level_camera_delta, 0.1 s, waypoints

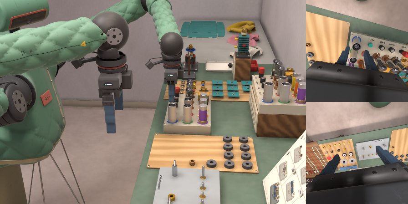R -104 446 879, 0 100 0, 7 0 100, 110. L 56 649 1440, 0 100 1, 13 -1 99, 44. Base. Camera 793, -1 42 91, 100 3 0

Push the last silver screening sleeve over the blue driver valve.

R501500500500500500500 L496444511500499500500 B500500500
